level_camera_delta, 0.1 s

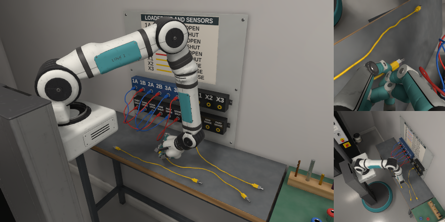R -47 714 948, -52 68 51, 49 -25 83, 13, tips 0 -6 144, -14 4 120, 15 22 108, -6 9 148, 20 7 92. Base. Camera 1646, -2 46 89, 100 4 0

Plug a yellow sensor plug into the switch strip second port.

R528484490498514499497t500510493i499501498m500500500r506484490l500500502 B500500500
